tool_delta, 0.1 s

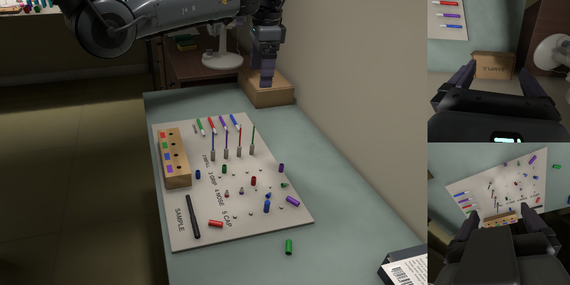R 118 323 721, 0 100 0, 12 0 -99, 94. L 85 316 1185, 0 100 0, -12 0 99, 94. Base. Camera 1409, 0 60 80, 100 0 0

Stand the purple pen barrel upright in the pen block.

R500500500 L500500500 B505492511
